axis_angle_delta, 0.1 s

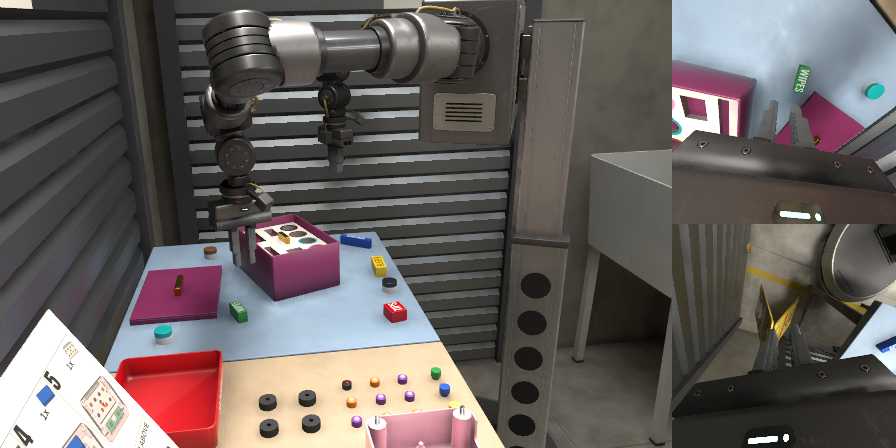R 461 -280 133, 0 0 -100, -84 54 0, 19. L 433 379 112, 0 0 -100, 67 74 0, 18. Base. Camera -83 1327 553, 30 -89 -33, -95 -32 -2

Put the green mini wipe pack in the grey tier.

right position: 0.0 0.0 0.0; rotation: -0.41 -0.91 0.07 0.1
left position: 0.1 3.3 -1.8; rotation: 0.64 -0.63 0.44 0.5; gripper: 3.3
base: 0.0 0.0 0.0
